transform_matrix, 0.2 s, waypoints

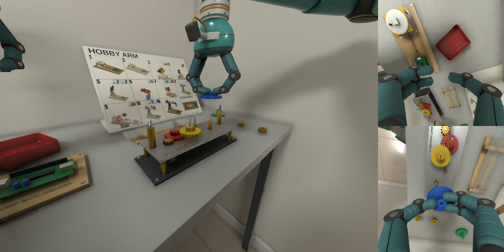R 449 -214 904, 0 -1 -100, 87 49 0, 10, tips 0 -16 129, 12 11 130, -12 13 131. L 507 160 953, 0 0 -100, 100 -9 0, 26, tips 0 22 129, 12 -21 131, -12 -21 131. Base. Camera 179 -38 939, 86 -38 -34, -40 -91 0
right matrix: -0.494 0.870 -0.001 0.449 0.870 0.494 -0.006 -0.214 -0.005 -0.004 -1.000 0.904; gripper: 0.010; thumb: 0.000 -0.016 0.129; index: 0.012 0.011 0.130; middle: -0.012 0.013 0.131
left matrix: 0.088 0.996 -0.001 0.507 0.996 -0.088 -0.001 0.160 -0.001 -0.001 -1.000 0.953; gripper: 0.026; thumb: 0.000 0.022 0.129; index: 0.012 -0.021 0.131; middle: -0.012 -0.021 0.131
base: 0.000 0.000 0.000

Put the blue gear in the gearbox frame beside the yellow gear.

right matrix: -0.494 0.870 -0.003 0.441 0.870 0.494 -0.002 -0.180 0.000 -0.004 -1.000 0.898; gripper: 0.000; thumb: 0.000 -0.009 0.126; index: 0.012 0.007 0.128; middle: -0.012 0.005 0.127
left matrix: 0.088 0.996 0.000 0.507 0.996 -0.088 -0.001 0.159 -0.001 0.000 -1.000 0.953; thumb: 0.000 0.022 0.130
